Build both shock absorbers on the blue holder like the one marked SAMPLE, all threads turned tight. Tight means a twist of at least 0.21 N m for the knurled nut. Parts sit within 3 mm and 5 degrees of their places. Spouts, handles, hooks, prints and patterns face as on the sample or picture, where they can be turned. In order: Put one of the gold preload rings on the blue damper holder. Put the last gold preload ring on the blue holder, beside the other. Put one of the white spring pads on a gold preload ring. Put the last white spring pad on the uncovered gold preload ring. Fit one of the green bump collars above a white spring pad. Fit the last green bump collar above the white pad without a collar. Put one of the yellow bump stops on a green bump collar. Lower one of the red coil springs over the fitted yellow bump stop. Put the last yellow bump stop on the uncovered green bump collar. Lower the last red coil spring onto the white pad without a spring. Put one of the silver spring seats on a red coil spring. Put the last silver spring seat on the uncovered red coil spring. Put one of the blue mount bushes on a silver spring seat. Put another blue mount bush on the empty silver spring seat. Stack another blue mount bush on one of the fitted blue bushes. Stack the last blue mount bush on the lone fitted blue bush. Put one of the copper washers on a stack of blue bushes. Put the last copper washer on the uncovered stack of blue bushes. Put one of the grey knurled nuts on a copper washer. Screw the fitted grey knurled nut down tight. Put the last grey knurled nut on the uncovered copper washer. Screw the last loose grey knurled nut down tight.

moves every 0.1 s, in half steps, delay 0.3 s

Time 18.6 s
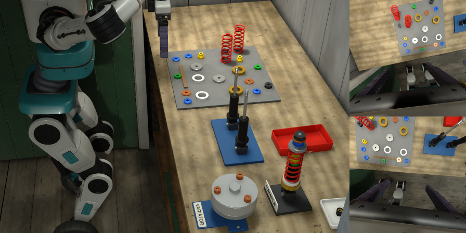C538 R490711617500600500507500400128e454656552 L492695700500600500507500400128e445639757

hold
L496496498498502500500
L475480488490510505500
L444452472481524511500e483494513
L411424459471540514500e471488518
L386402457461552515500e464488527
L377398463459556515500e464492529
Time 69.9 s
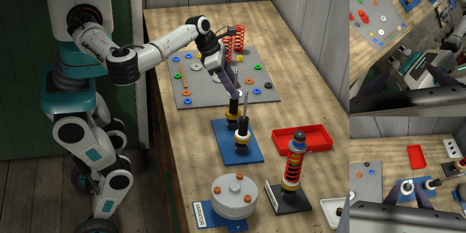C538 R551739587550586492484500401046e465680538 L470664697478591464463458417128e441637771

R500556500
R500544500
R500530500
R500520500
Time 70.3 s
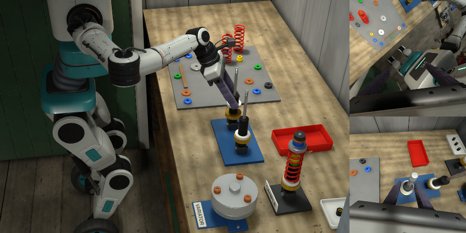C538 R551750587549587492484500401046e466682538 L470664697478591464463458417128e441637771

R500510500
hold
hold
R500502500500500502518
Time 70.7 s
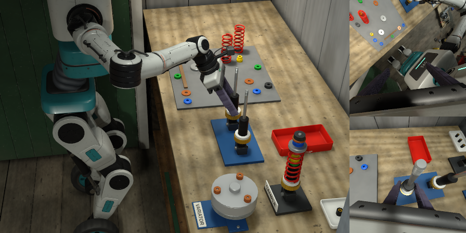C538 R551755587550586492484500401046e466683538 L470664697478591464463458417128e441637771

hold
hold
hold
hold
hold
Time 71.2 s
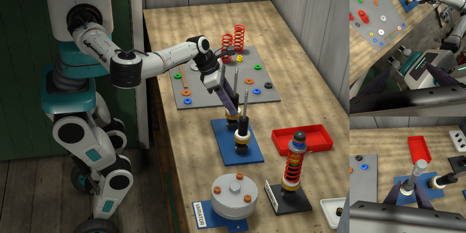C538 R551755587549587492484500401047e467683539 L470664697478591464463458417128e441637771

R486498502
R470494505
R448490511
R432490518500500500480
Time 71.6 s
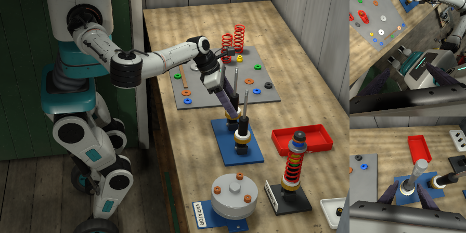C538 R550756587549587492484500401064e467683539 L470664697478591464463458417128e441637771

R441492537500498500500
R467494555
R506500576500496500500e567466540
R538506589500494502500e591462558
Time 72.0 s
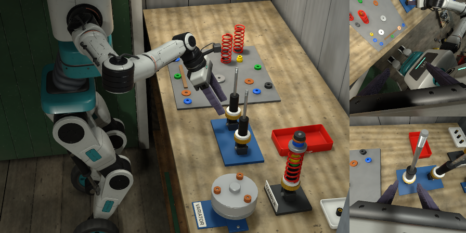C538 R540754589549587492484500401064e461685536 L470664697478591464463458417128e441637771

R554508593500492502500e594468572
R556510597502492500500
R558506595500494498500
R558506595500494500500
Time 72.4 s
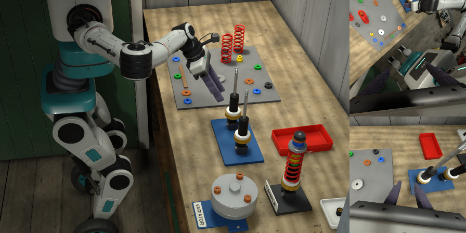C538 R541754607549587494488500401044e473680543 L470664697478591464463458417128e441637771

R558508595502492500500
R558508595502492498500
R558506595500492498500
R558506595500492500500
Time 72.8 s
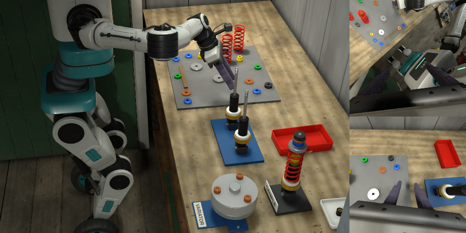C538 R554756628549587496492499400044e491677562 L470664697478591464463459417128e441637771

R558506595502492500500e534508595
R560508595502492498500
R560506593500494498500
R558508591500494498500
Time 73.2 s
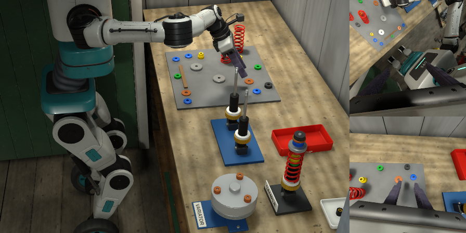C538 R566758649549587498498500400044e502678581 L470664697478591464463459417128e441637771

R556506585500492498500
R550508575502494498500
R537518555502496498500
R523530535
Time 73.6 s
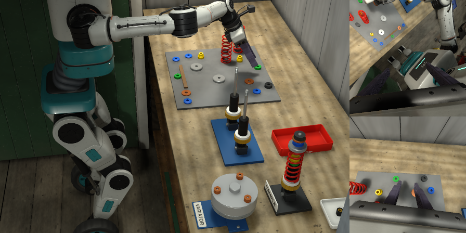C538 R578759669549587501502500400044e507682604 L470664697478591464463459417128e441637771

R514530514500498498500
R508522502
hold
R502504498
